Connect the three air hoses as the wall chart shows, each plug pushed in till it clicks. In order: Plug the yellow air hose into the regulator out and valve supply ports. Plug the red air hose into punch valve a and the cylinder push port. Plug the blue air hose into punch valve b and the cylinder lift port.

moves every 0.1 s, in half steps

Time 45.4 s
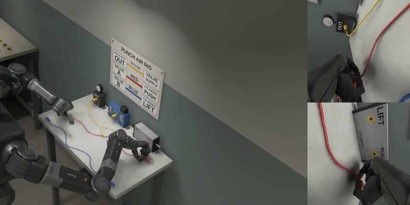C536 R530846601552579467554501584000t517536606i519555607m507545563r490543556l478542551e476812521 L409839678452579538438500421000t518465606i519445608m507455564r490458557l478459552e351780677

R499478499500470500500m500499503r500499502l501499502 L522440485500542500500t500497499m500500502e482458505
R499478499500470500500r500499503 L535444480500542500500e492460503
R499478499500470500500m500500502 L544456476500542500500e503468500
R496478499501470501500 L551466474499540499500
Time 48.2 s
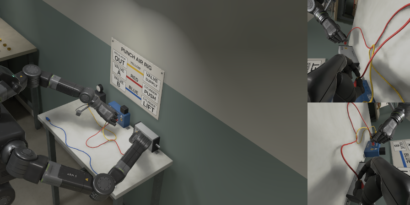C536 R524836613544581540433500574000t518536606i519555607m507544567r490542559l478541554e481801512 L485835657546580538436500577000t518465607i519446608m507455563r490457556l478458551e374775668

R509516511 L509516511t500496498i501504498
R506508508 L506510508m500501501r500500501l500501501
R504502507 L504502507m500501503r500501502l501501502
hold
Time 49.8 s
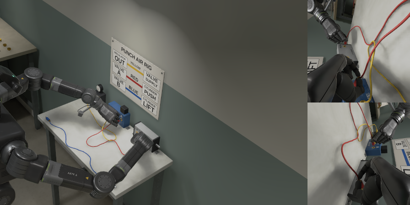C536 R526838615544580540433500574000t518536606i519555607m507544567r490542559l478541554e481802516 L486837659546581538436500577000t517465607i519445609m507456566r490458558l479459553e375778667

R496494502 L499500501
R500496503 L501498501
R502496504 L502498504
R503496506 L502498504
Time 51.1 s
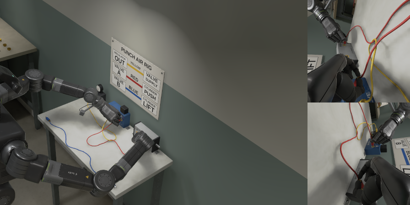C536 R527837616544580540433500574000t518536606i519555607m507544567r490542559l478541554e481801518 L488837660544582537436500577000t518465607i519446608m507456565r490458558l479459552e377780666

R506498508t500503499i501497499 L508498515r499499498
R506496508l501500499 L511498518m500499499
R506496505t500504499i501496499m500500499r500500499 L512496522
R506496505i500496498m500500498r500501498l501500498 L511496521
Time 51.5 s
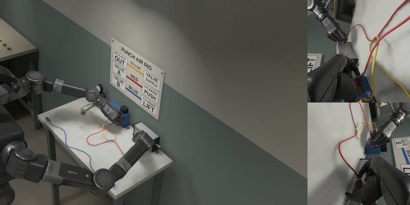C536 R528837617544580540433500574000t519536606i519556608m507544567r490542559l478541553e481801520 L489837662544582536436500577000t519465606i519445608m507455563r489457556l478458551e379782664

R507498504t499505498i500495498m500500497 L512496525
R507498507500502497500m500501498r500501498l500501498 L514496529
R509498508m500501498 L512498528
R507498507 L509496528
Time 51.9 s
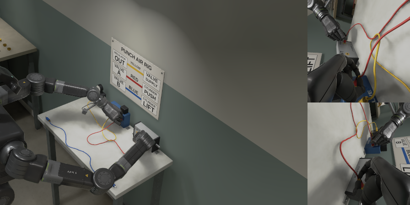C536 R529837617545580540433500574000t518536606i519556608m507545564r490543557l478542551e481801521 L491837663544583536436500577000t520465606i520445608m507455563r489457556l478458551e380783663

R512498508500500500500 L508494524
R517498514 L505494515
R523498516 L500494508
R527498517 L499496504m500500499
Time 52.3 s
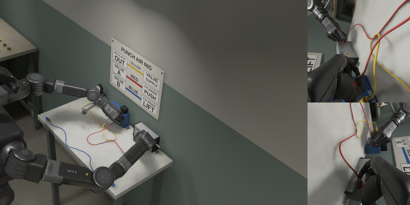C536 R530837618544580540432500574000t519535606i519556606m507545563r490543556l478542551e481801523 L490837663544582537436500577000t519465606i519445608m507455563r489457556l478458551e380783663

R527496515 L499496504
R526494510
R526494510 L500498503
hold
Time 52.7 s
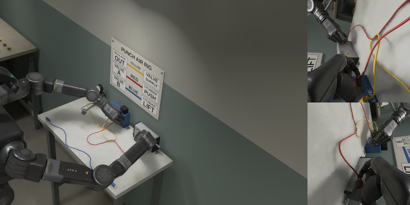C536 R530838619544580540432500573000t520536605i519556606m507545563r490543556l478542551e481800525 L490837663544582537436500577000t518464607i519445609m507455562r489457556l478458551e380783664

R520494508
R510494504 L501500501
R503494500 L500500500
R496496496 L497498497
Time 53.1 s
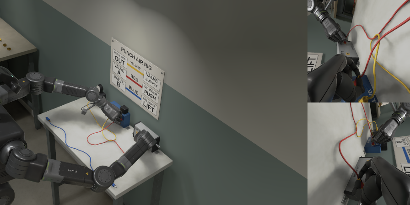C536 R530837619545580540432501574000t520536606i519556606m507545563r490543556l478542551e481801523 L490837663544582537436500576000t518464606i519445609m507455562r489457556l478458551e379782664

R493496496 L497498497
hold
hold
Rt499504499i500497499
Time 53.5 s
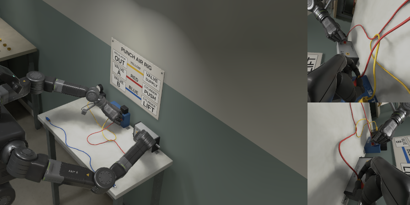C536 R530837618545580540433500574000t518536606i519556608m507545563r490543556l478542551e481801521 L490837663544582537435500576000t518464606i519445609m507455562r489457556l478458551e379782664

Rt499503499i500498499m500499502r500499501l501499501 Lt500495498i501506497
Rm500499503r500499502l501499502 Lt500497499i501504498m500501502r500500501
Rm500499504r500499503l501499503 Li500504498m500501503r500501502l501501502
L497498497m500501504r500501503
Ll501501502
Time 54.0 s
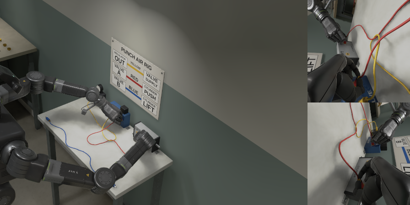C536 R530837618545580540433500574000t517536606i519556608m507544567r490542559l479541554e481801521 L490837662544582537436500576000t518465607i519445609m507456565r490458558l479459553e379782664

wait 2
Rt500502499m500500502r500500501l500500501 Lt500497499i501502498m500500502r500501501l501500501
Rt500498500i500503499r500499503l501499502 Lt500501499i500497498r500500502l500500502
Rt500495501i499507500m500501504r500499505l500499504 Lt500505500i499492499m500500502r500500502l500500503
R497496500t500493502i499509500m500501504r500499505l500499504 Lt500506501i499490499m500500502r500500502l500500503
Rt500495501r500499503 L496496499t500505500i499493500m500500502r500500502
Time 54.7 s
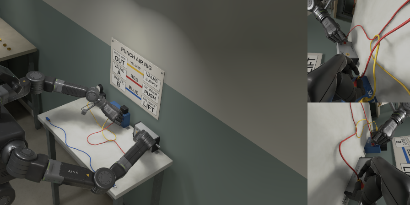C536 R529837618545580540433500574007t517531607i518562608m507544571r490540564l479539558e481801521 L490837662544582537436500576007t518469607i518438608m507456569r490458562l479460557e379782664

Rt500498499m499500502r500500502 Lm499500505r500500502l500500502
Rm499499502l500500501 Lr500500502
L497498500m500500503l500501501
R497494500e503492500 L497494500r500501501
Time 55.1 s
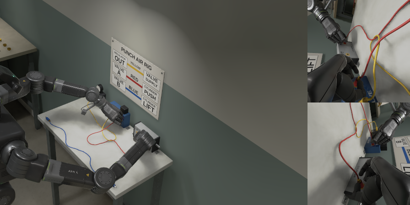C536 R530837618545580540433500574010t517529606i518565608m506544574r490540566l478539560e481801521 L490837662544582537436500576011t518471606i518435607m506456574r490459564l478460559e379781664

R497488500 L497490500r500501501
R496482493500508500500 L489482500500492500500l501501501
R490478485500522500500 L473476499501476501500r500501501
R484476474500534500500 L455474499501466501500
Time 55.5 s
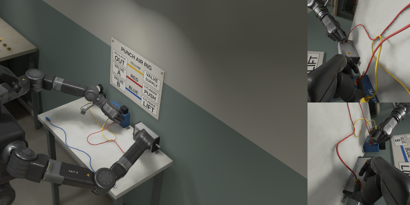C536 R529835617547580537437501578010t517529606i518565608m506543574r490540566l478539560e482800518 L488835663541582540431500572011t518471606i518435607m506456574r490460565l479461560e377777666

R475474465501538499500 L439476498501462499500e461430521
R470476459501536499500 L426478500500462500500e450456524
R463478452500538500500 L412480500500460500500
R459478445500540500500 L404482500500458500500
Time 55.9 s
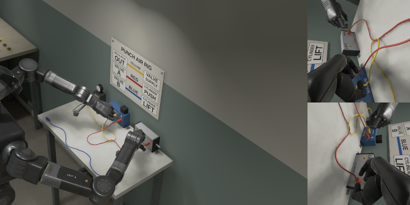C536 R525831610555579526456501590010t517529606i518565608m506543574r490540566l478539560e482798505 L477831663532581549417499556011t518471606i518435607m506456574r490460566l479461560e368767671

R456482439500542500500 L398482501501456499500
R457486435500542500500 L397486502501456499500
R457490435501544501500 L394490502500456500500
R457492435500544500500 L394494502501454501500e451500512
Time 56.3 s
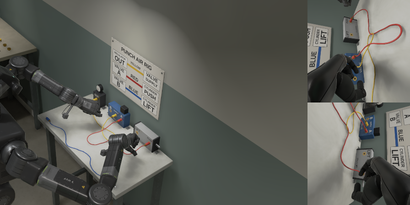C536 R516828597561579508486501599010t517529606i518565608m506543574r490540566l478539560e480797493 L454828665516581557404500527011t518471606i518435607m506456574r490460566l479461560e354768676

R457494435500544500500 L392496501501454501500e456498509
R458496433500544500500 L392500501501454501500e456500509
R455502434500544500500 L391504502501456501500e458506507
R457504435500544500500 L394506502503456503500e465506505
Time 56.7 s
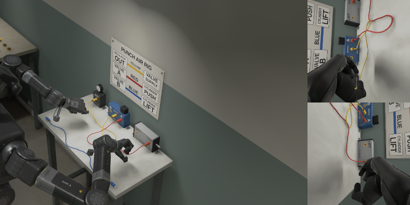C536 R507828584561579491515500599010t517529606i518565608m506543574r490540566l478539560e478798487 L433828666499580559400501498011t518471606i518435607m506456574r490460566l479461560e345768679

R457508435499542501500 L392508501502456504500e466508504
R457512435499542501500 L392512501500454503500e466510504
R458516436497544500500 L392516501500454503500e472514501
R458522436497544500500 L395522501503454503500e475510504
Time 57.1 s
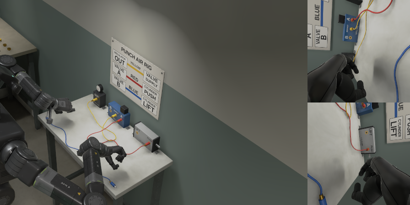C536 R499830571556579475542499591010t517529606i518565608m506543574r490540566l478539560e476799484 L413830667482580557405501469011t518471606i518435607m506456574r490460566l479461560e338770680

R463526443497544500500 L404528500502456504500e486510500
R467528450497544500500 L415530500502456504500e494516500
R475528465497544500500 L435530499500454503500e507522501
R484524476497540500500 L455526499501458501500e520524499
